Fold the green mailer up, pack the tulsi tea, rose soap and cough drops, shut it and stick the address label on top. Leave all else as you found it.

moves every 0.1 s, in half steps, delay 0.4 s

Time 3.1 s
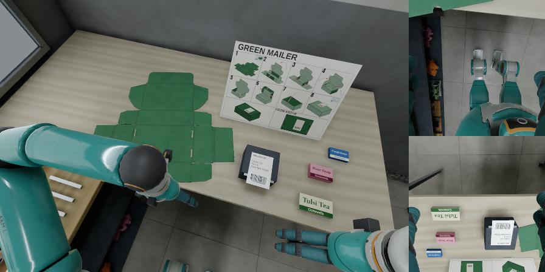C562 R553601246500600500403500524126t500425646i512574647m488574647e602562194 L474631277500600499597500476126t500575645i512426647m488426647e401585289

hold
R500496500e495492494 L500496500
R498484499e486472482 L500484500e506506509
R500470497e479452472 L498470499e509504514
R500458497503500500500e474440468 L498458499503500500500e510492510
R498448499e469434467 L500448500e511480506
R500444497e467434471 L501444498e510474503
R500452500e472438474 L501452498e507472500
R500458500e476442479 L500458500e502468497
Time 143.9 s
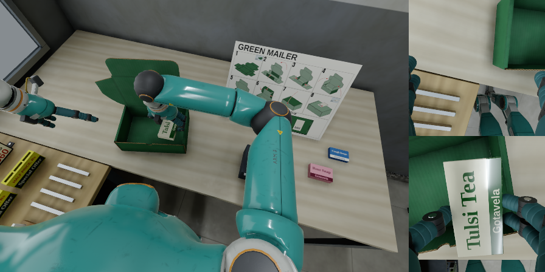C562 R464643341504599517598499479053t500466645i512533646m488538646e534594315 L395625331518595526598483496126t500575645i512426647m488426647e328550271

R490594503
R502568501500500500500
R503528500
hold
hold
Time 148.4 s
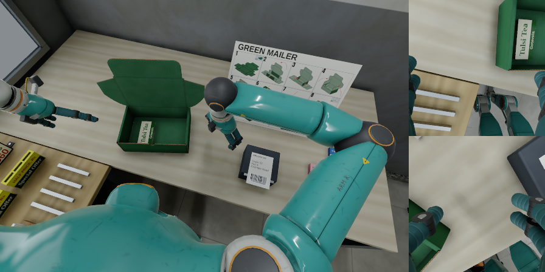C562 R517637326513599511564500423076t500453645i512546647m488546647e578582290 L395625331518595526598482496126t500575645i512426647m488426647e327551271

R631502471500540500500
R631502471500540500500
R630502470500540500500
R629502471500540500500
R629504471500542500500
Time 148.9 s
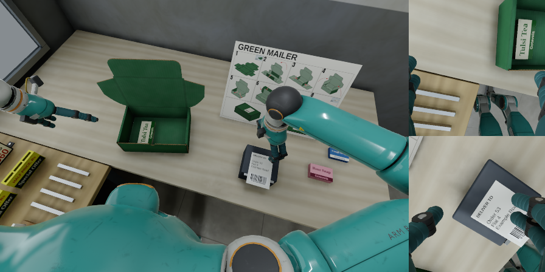C562 R553638318517599505530500405076t500453645i512546647m488546647e594571260 L395625331518595526598482496126t500575645i512426647m488426647e327551271

R626516472498544499500
R614530475500540497500
R576556482501522498500
R536576492
R511588498
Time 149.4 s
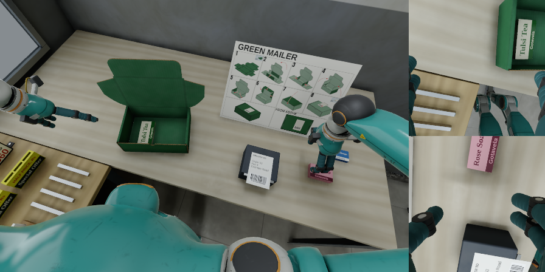C562 R589638309516599498492500400076t500453645i512546647m488546647e594559240 L395625331518595526598482496126t500575645i512426647m488426647e327551271

R503580500
R497548500
hold
hold
R500500500500502500500
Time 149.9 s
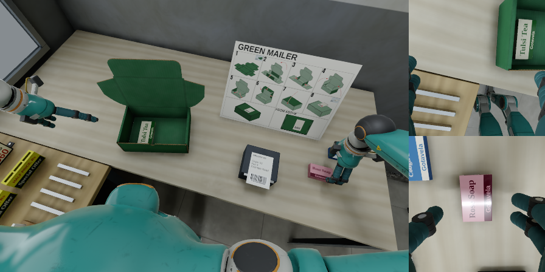C562 R606655305516599495474500404076t500453645i512546647m488547647e595562241 L395625331518595526598483496126t500575645i512426647m488426647e328551271

hold
hold
R502516501
R503534502
R503542500
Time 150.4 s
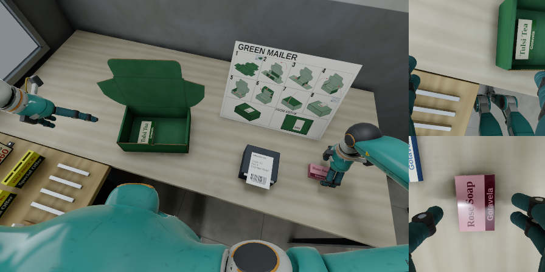C562 R606661305517598495473500404076t500453645i512546647m488547647e596565243 L395625331518595526598483496126t500575645i512426647m488426647e328551271

R500538500
R500522500
hold
hold
Rt500505500i500496500m500495500
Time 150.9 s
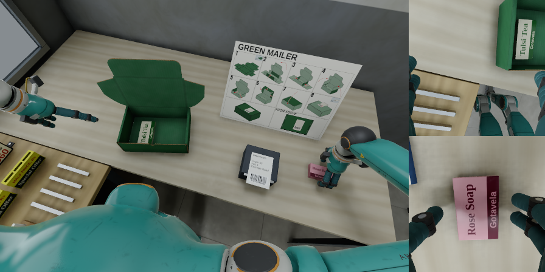C562 R606667305516599495473500404076t500453645i512546647m488547647e597569244 L395625331518595526598483496126t500575645i512426647m488426647e328551271

Ri500495500
Rt500505500i500495500m500495500
Rt500505500i500495500m500495500
Rt500505500i500495500m500495500
Rt500505500i500495500m500495500
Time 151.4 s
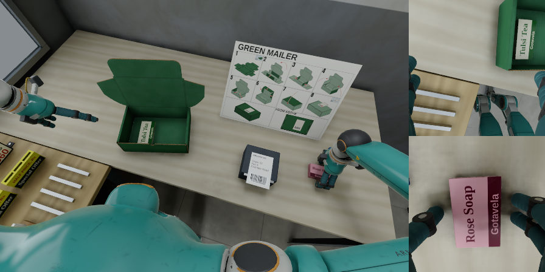C562 R606669305516599495473500404073t500455645i512545647m488546646e597570245 L395625331518595526598483496126t500575645i512426647m488426647e328551271

Rt500505500i500495500m500495500
Rt500505500i500495500m500495500
Rt500505500i500495500m500495500
Rt500505500i500495500m500495500
Rt500505500i500495500m500495500
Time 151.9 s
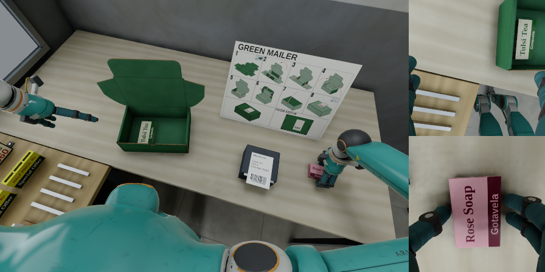C562 R606669305516599495473500404059t500462645i512537647m488540646e597570245 L395625331518595526598483496126t500575645i512426647m488426647e328551271

Rt500499500i500500499m500495500
hold
Rm500495501
Rt500505499i500497500m500499500
Rt500509499i500495500m500497500
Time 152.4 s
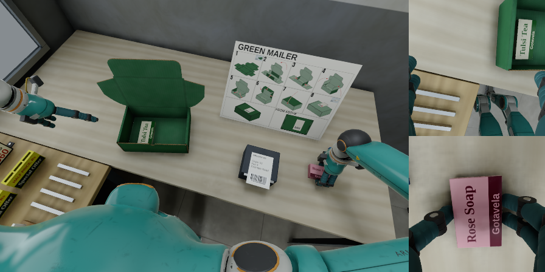C562 R606669305517599495473500404050t500467646i512533647m488534646e597570245 L395625331518595526598483496126t500575645i512426647m488426647e328551271

Rt500512498i500493500m500495499
Rt500510498i500493499m500494499
Ri500492499m500493499
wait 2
R500460500
R500416500
R497396500
R487402500
R460414510500488500500
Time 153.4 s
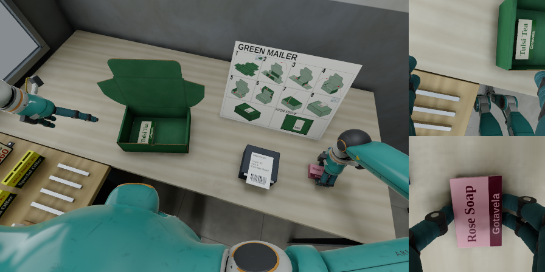C562 R606669305516599495473499404047t500468645i512533647m488533647e597570245 L395625331518595526598483496126t500575645i512426647m488426647e328551271

R428430519500474500500
R400458528498462499500
R379484532498454499500
R369500535499452502500e506534549
R369504535499452502500
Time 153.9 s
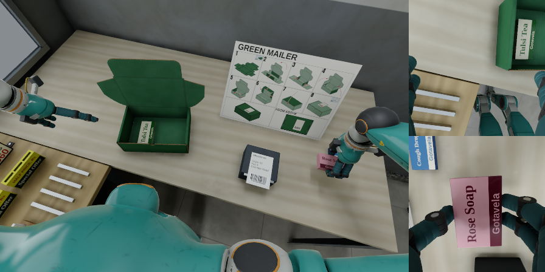C562 R600643306517598497479500402047t500468645i512533647m488533647e594559239 L395625331518595526598483496126t500575645i512426647m488426647e328551271

R369504535500452500500
R371506533500454500500
R369504535502454501500
R369504535499452502500
R369504535499452502500e451546606
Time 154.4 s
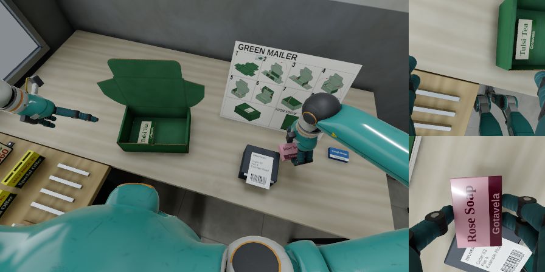C562 R567640316517598503522499403047t500468645i512533647m488533647e595565249 L395625331518595526598483496126t500575645i512426647m488426647e328551271

R371504536500452500500e440538605
R371502533500452500500e430534600
R369506532499452502500e421534596
R369504535500454503500e413526587
R371504536502454501500
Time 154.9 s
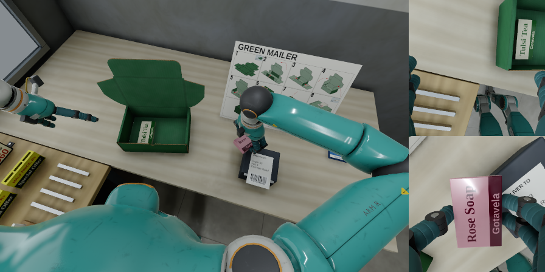C562 R531641326514598511563500422047t500468645i512533647m488533647e588580276 L395624331518595526598483496126t500575645i512426647m488426647e328550271

R371502536502452501500
R369502535500452500500
R371504533500452500500
R376512532502454501500
R406540525500466503500
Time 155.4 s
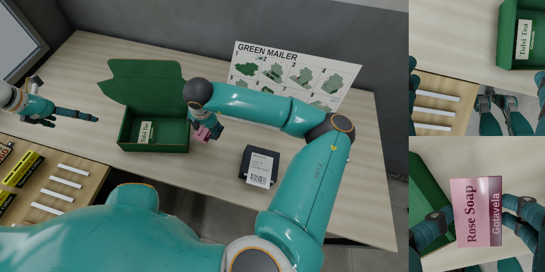C562 R495642335508598515590500457047t500468645i512533647m488533647e565588302 L395625331518595526598483496126t500575645i512426647m488426647e328550271

R441570516500478503500
R474590508
R495590504502498501500
R503558500
hold
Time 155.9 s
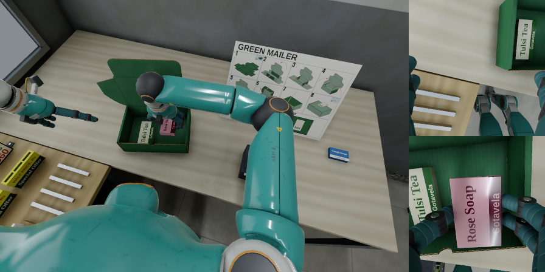C562 R464649343501599517600500495047t500468645i512533647m488533647e537591314 L395625331518595526598483496126t500575645i512426647m488426647e328550271

hold
hold
R500510500
R500520500
R500524500
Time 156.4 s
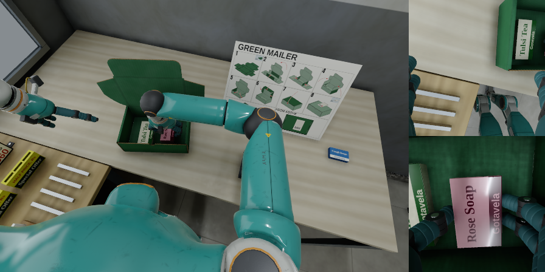C562 R462664344500598517600500498047t500468645i512533647m488533647e534600313 L395625331518595526598483496126t500575645i512426647m488426647e328550271

R500522500t500506499i500493499m500495499
R501514498t500502500i500498500m500498500
Rt500499500i500501500m500501500
Rt500498500i500502500m500503500
Rt500497500i500504500m500504500
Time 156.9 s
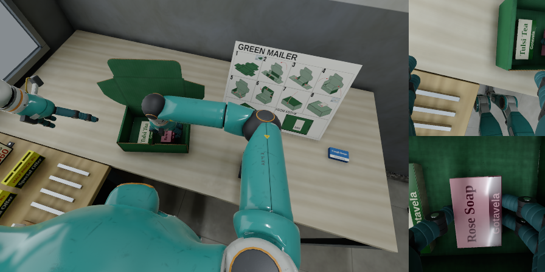C562 R462668344500598517600500498047t500468645i512533647m488533647e534602313 L395625331518595526598483496126t500575645i512426647m488426647e328550271

Rt500496500i500505500m500505500
Rt500495500m500506500
Ri500502500m500507500
hold
Rm500505501
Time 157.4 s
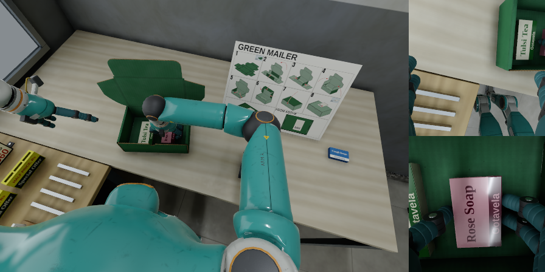C562 R462669344500599517600500498053t500465646i512536647m488535646e534603313 L395625331518595526598483496126t500575645i512426647m488426647e328550271

hold
hold
hold
hold
R500456500m500501500
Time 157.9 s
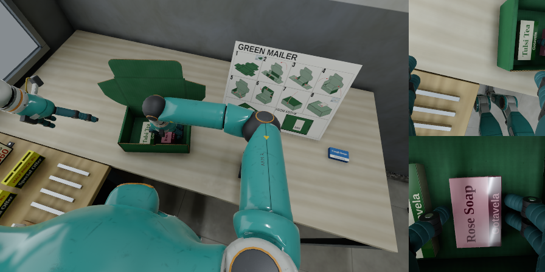C562 R463669344500599517600500498061t500461646i512538647m488540646e534603313 L395625331518595526598483496126t500575645i512426647m488426647e328550271

R500412500
R499390502m500497500
R504396498t500495500i500504500m500501500
R525404496500508500500m500501500
R552418494498516499500i500504500
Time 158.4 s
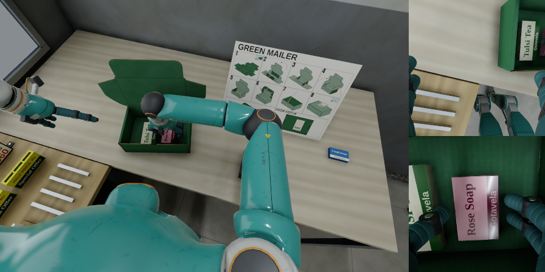C562 R463662344500598517600500498062t500461646i512538647m488542647e534601313 L395625331518595526598483496126t500575645i512426647m488426647e328550271

R590450490498528499500
R618484486500538500500
R631502485500542500500
R631502485500542500500
R629502484498542499500
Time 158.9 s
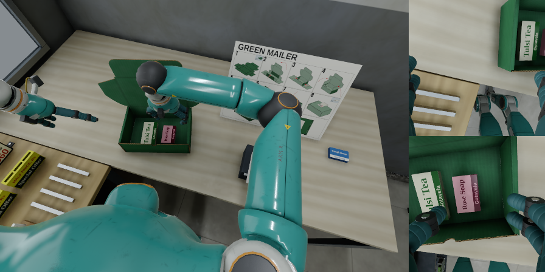C562 R471637343502598517599500489068t500456646i512542647m488542647e540587314 L395625331518595526598482496126t500575645i512426647m488426647e328550271

R629502484498540499500
R631504485500540500500
R631502485500542500500
R631502485498542499500
R631502485498542499500
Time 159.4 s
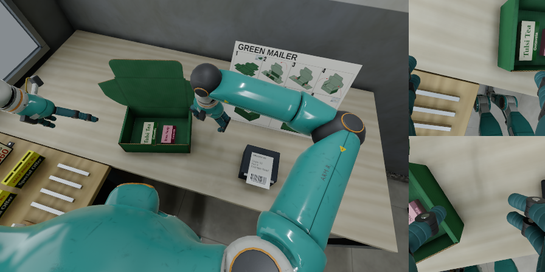C562 R506636339508598515587500452069t500456646i512542647m488542647e567585300 L395625331518595526598482496126t500575645i512426647m488426647e328550271

R631502485500542500500
R631502485500540500500
R631502485500540500500
R631502485500542500500
R631502485500542500500e515468444
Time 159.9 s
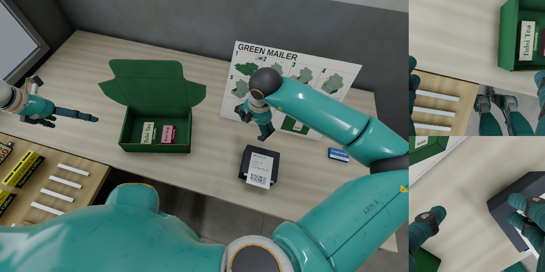C562 R543637334513599510562500421069t500456646i512542647m488542647e587579278 L395625331518595526598482496126t500575645i512426647m488426647e328550271

R631502485500540497500e508472459
R631502485500540497500
R631504485500542500500
R632500486500542500500
R631504485500540500500
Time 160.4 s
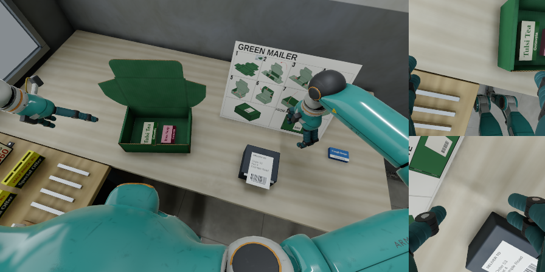C562 R579638330516599505527500404069t500456646i512542647m488542647e594571258 L395625331518595526598482496126t500575645i512426647m488426647e328550271

R627516487501542498500
R614530488501540498500
R576554492500526497500
R538576496
R513588500
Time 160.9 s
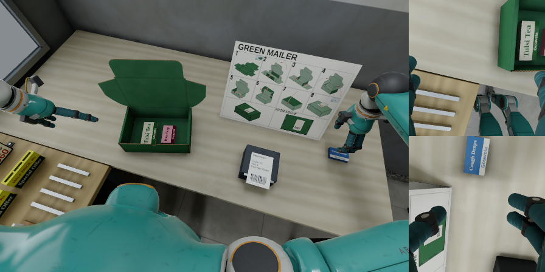C562 R615639325516599498488500401069t500456646i512542647m488542647e595569253 L395625331518595526598483496126t500575645i512426647m488426647e327551271

R502582501
R499550502
R500516500
hold
hold
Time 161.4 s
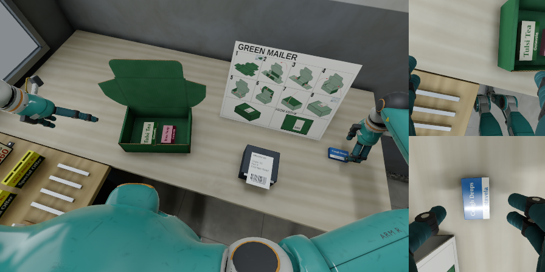C562 R629657324517598495472500404069t500456646i512542647m488542647e595579258 L395625331518595526598483496126t500575645i512426647m488426647e327551271

R502518501
R503536502502502501500
R500544503
R499538502
R500522500
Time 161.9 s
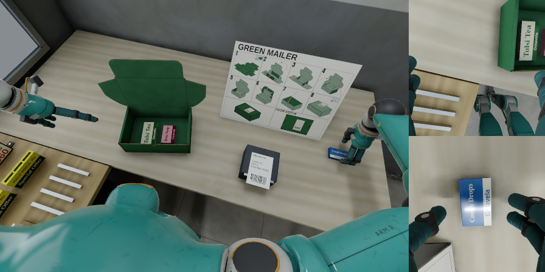C562 R629661324517598495473500404069t500456646i512542647m488542647e595582259 L395625331518595526598483496126t500575645i512426647m488426647e328551271

hold
hold
Rt500504500i500496500m500496500
Rt500505500i500495500m500495500
R500502500500500500500t500505500i500495500
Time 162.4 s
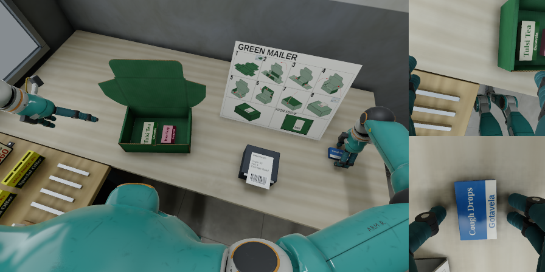C562 R630669324517599495472500404069t500456646i512542647m488542647e594586261 L395625331518595526598483496126t500575645i512426647m488426647e328551271

Rt500505500i500495500m500495500
Rt500505500i500495500m500495500
Rt500505500i500495500m500495500
Rt500505500i500495500m500495500
Rt500505500i500495500m500495500
Rt500505500i500495500m500495500
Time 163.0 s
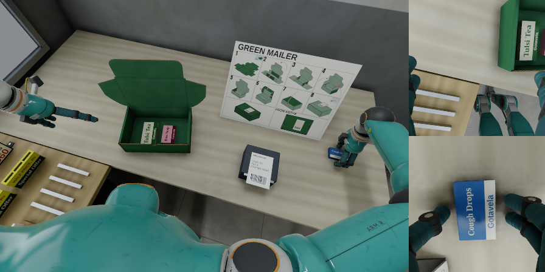C562 R630669323516599495472500404060t500461646i512537647m488540646e594587261 L395625331518595526598483496126t500575645i512426647m488426647e328551271

Rt500505500i500495500m500495500
Rt500505500i500495500m500501500
Rt500501500i500499500m500499500
Rt500504499i500497499m500497500
Rt500507498i500494499m500494500
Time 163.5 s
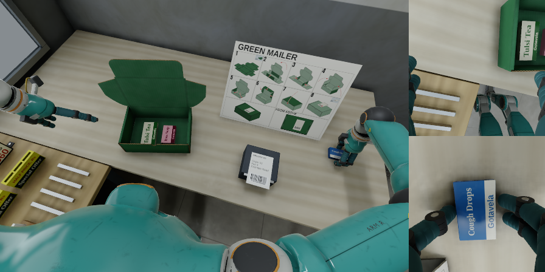C562 R630670324516599495472500404048t500469646i512530647m488537646e594587261 L395625331518595526598483496126t500575645i512426647m488426647e328551271

Rt500509497i500492498m500492499
Rt500508498
Rt500508498i500489498
Rt500508498
Rm500498500
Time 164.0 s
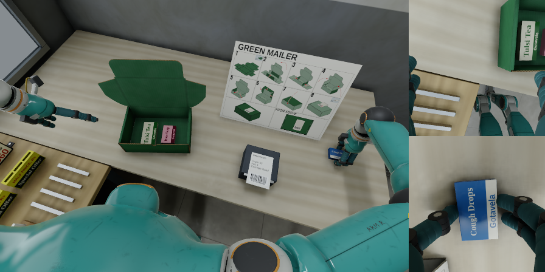C562 R629670324516599495472500404043t500472646i512529647m488535646e594587261 L395625331518595526598483496126t500575645i512426647m488426647e328551271

R502494501 Lt500495500i500504500m500504500
R500460500 Lt500488500i500512500m500512500
R500422500 Lt500488500
R497404500 Lt500490499i500510499m500510499
R490406500500498500500 Lt500493500i500511500m500510500
R468414503500492500500 Lt500494500i500511500m500511500
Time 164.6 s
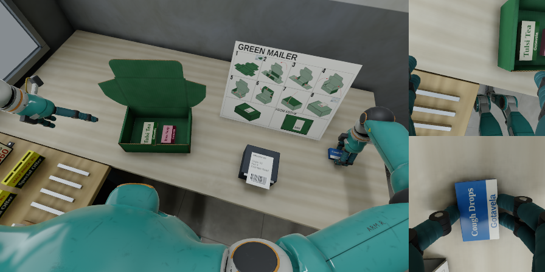C562 R630669324517599495472500404040t500473645i512529647m488531646e594586261 L395625331518595526598483496126t500574646i512427647m488427647e327551271

R441426506499484502500 Lt500495500i500512500m500511500
R408454509499474502500 Lt500494500i500511500m500511500
R383480513500466500500 Lt500493500i500511500m500511500
R373496513498462499500e498486499 Lt500492500i500512500m500511500
R370500513500462500500e497490508 Lt500491500i500512500m500512500
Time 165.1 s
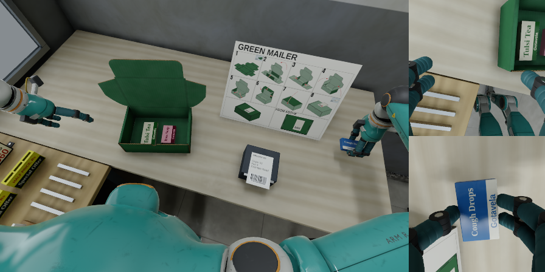C562 R626646324517598496474501403040t500473645i512529647m488531646e595575256 L395625331518595526598483496097t500559646i512445647m488445647e328551271

R370504513499464502500 Lt500491500i500512500m500512500
R373504513499464502500 Lt500491500i500506500m500511500
R373506513499464502500 Lt500491500i500505500m500505500
R373502513500464500500 Lt500489500i500504500m500504500
R370502513500464500500 Lt500492500i500501500m500501500
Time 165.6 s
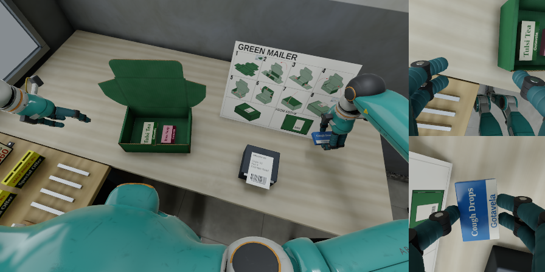C562 R596640328518598501505500400040t500473645i512529647m488531646e595569254 L395625331518595526598483496070t500548646i512462647m488461647e328550271

R372502514499464502500 Lt500492498i500508498m500509498
R373504513499464502500 Lt500497500i500502500m500501500
R373504513502464501500e461528576 Lt500494499i500505499m500505499
R373502513502464501500e453526580 Lt500485497i500510498m500509498
R373502513499464502500e444526583 Lt500499500i500498500m500498500
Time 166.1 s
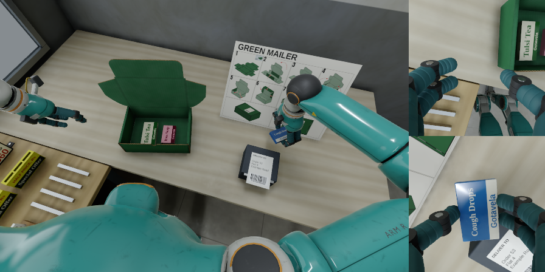C562 R561640331517598507538500408040t500473645i512529647m488531646e592575265 L395625331518595526598483496046t500534646i512470647m488471647e328550271

R372502514499462502500 Lt500503501m500495501
R375502514500464500500
R373504513500464500500 Li500497501
R373502513499464502500
R373502513500464503500
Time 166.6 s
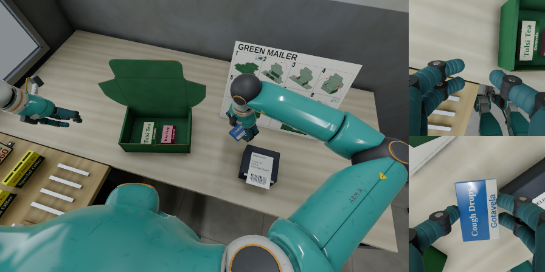C562 R526641335513598512568500426040t500473645i512529647m488531646e581584287 L395625331518595526598483496026t500522643i512479645m488479645e328551271

R373502513502464501500
R373502513502464501500
R372502514500464500500
R372502514500462500500
R376504512502464501500
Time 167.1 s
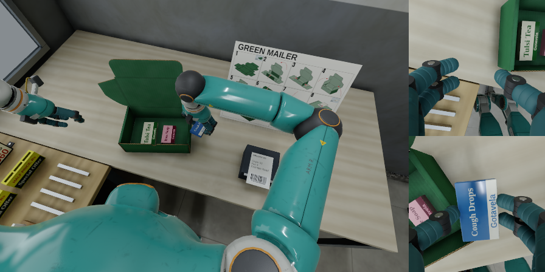C562 R491642339508599515589500454040t500473645i512529647m488531646e557589307 L395625331518595526598483496039t500529645i512472647m488472647e328550271

R392524512502468501500i500489497
R411546509502474501500
R451570506502486501500
R486580502
R502554501
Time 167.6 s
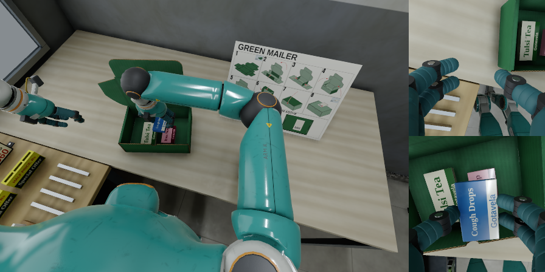C562 R456643343503599517599500487040t500473645i512529647m488531646e527589317 L395625331518595526598483496039t500529645i512472647m488472647e328550271

R503518500
hold
hold
hold
hold
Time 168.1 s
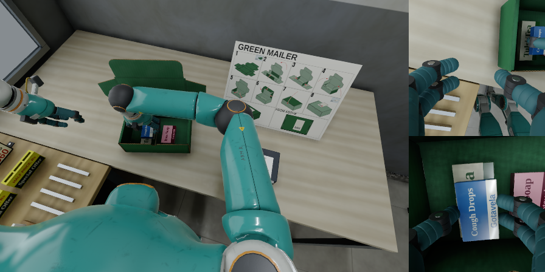C562 R443659344500598517600500499039t500473645i512529647m488531646e516597316 L395625331518595526598483496039t500529645i512472647m488472647e328551271

L500498500
L500496500
hold
hold
hold
R499510502
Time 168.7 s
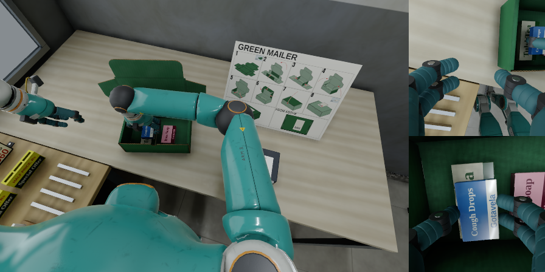C562 R443659344500598518600500499039t500473645i512529647m488531646e516597316 L395624331518595526598483496039t500529645i512472647m488472647e328550271

R499520502
R498524499
R500522500t500506499i500491498
R500514500t500502500i500497500m500499500
Rt500499500i500501500m500501500
Rt500498500i500502500m500503500
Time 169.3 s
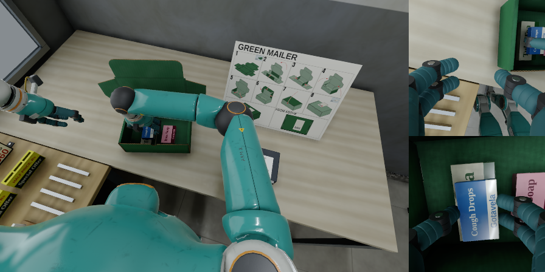C562 R443661344500598518600500499039t500473645i512529647m488531646e516598316 L395624331518595526598483496039t500529645i512472647m488472647e328550271

Rt500497500i500503500m500504500
Rt500496500i500504500m500505500
Rt500494500i500504500m500503501
Rm500500501
hold
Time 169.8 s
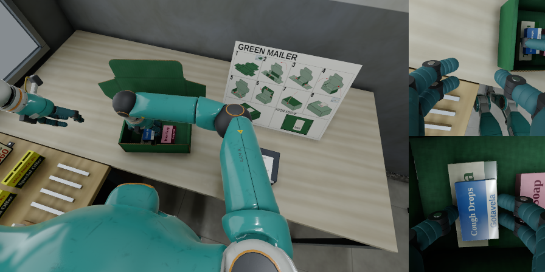C562 R443664344500598518600500499043t500471645i512530647m488532646e516600316 L395624331518595526598483496039t500529645i512472647m488472647e328550271

hold
hold
hold
R500458493 L508488513488488489500t500499500i500501500m500501500
R499416484 L518476526478476479500t500491498i500507498m500508498
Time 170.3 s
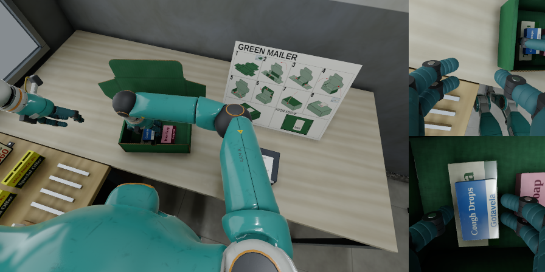C562 R443664344500598518600500499053t500465645i512534647m488535647e516600316 L395624331518595526598483496039t500529645i512472647m488472647e328550271

R500398483 L522472531475472474500t500497500i500504500m500504500
R504402481t500504500i500495500m500495500 L520474530473472472500t500492498i500507498m500507498
R518404486495506506500t500511500i500488500m500489500 L520474530473472472500t500483494i500514496m500514496
R541410495490512513500t500504499i500497499m500497499 L520474530473472472500t500497500i500502500m500502500
R572424507485522524500t500502500i500497500m500497500 L520474530475472474500t500506503i500496502m500496502
R598438516479532534500t500501500i500499500m500499500 L520474530475472474500t500511504
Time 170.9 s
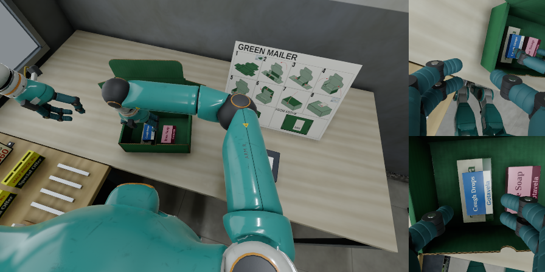C562 R443647341500598518600500499053t500465645i512535647m488534647e517592317 L399620336529594515594469516030t500524645i512476646m488477646e330549275

R610450520476536539500t500505499i500495499m500496499 L522476531473472472500
R612452521476536539500t500503500i500497500m500497500 L519478532473472472500
R610452520479536539500t500501500 L516482529475472474500
R608452518479536539500t500503500i500497500m500497500 L514486528475472474500
R606452522476536539500t500500501i500499500m500499500 L514488525474474471500
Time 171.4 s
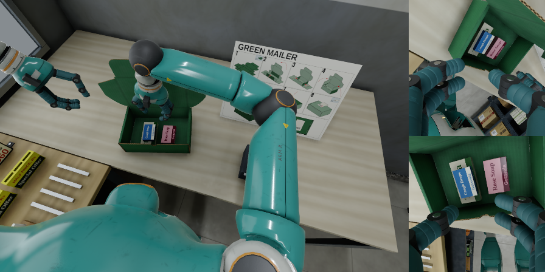C562 R460625342481598507595520478039t500471645i512527647m488527647e537585315 L405612344550587503575455549028t500523645i512478646m488478646e333548281

R598454526475538541500t500503499i500497499m500497499 L510490523475474469500
R564466528473538540500t500501500i500499500m500499500 L509492522477474468500e501512506
R531480528472536541500t500503500i500498500m500498500 L509494522477474468500
R509488529469536542500t500505499i500496499m500496499 L510494523477474470500
R500492527467536541500t500500501i500501500m500500501 L510496523475472469500
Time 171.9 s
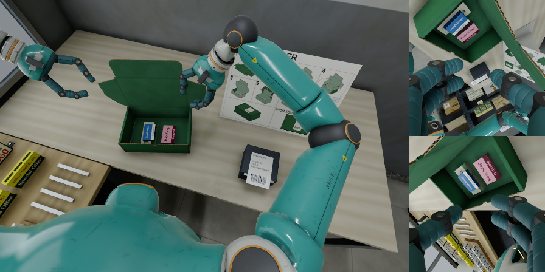C562 R489612347447585500568543441032t500475645i512524647m488524646e567590299 L409608352571571499546455577030t500524645i512477647m488478647e335550287

R494492528469536542500e502546484 L512494521475474469500
R489494529468536543500t500497501i500502501m500502501 L509494522475474469500
R486494529468536543500 L510494523477474470500
R485496531469536542500 L512496521477474470500
R485494531469536542500 L512496521475474469500
